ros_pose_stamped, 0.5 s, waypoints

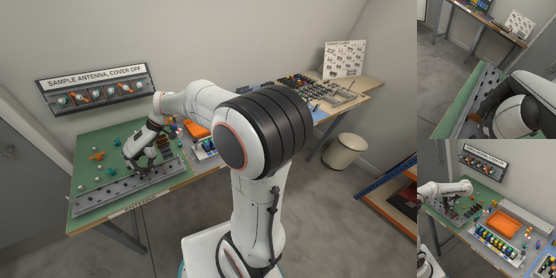R 443 259 65, -10 2 -99, -12 99 3, 0, tips 22 57 176, 34 76 178, 9 78 178, -14 61 79, -31 59 72. Base. Camera 18 131 611, 67 -23 -71, -32 -95 0
pose: {position: {x: 0.4426, y: 0.2594, z: 0.0650}, orientation: {x: 0.060, y: -0.997, z: -0.014, w: 0.050}}
gripper: {position: 0.0000}
thumb: {thumb_x: 0.0216, thumb_y: 0.0570, thumb_z: 0.1765}
index: {index_x: 0.0340, index_y: 0.0764, index_z: 0.1783}
middle: {middle_x: 0.0095, middle_y: 0.0775, middle_z: 0.1775}
ring: {ring_x: -0.0143, ring_y: 0.0606, ring_z: 0.0793}
little: {little_x: -0.0311, little_y: 0.0591, little_z: 0.0719}
base: {forward: 0.0000, left: 0.0000, turn_left: 0.000}

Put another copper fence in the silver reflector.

pose: {position: {x: 0.4389, y: 0.2589, z: 0.0555}, orientation: {x: 0.061, y: -0.998, z: -0.017, w: 0.010}}
thumb: {thumb_x: 0.0233, thumb_y: 0.0669, thumb_z: 0.1735}
index: {index_x: 0.0327, index_y: 0.0713, index_z: 0.1765}
middle: {middle_x: 0.0081, middle_y: 0.0738, middle_z: 0.1756}
ring: {ring_x: -0.0145, ring_y: 0.0610, ring_z: 0.0788}
little: {little_x: -0.0305, little_y: 0.0591, little_z: 0.0719}
base: {forward: -0.0001, left: 0.0002, turn_left: 0.000}
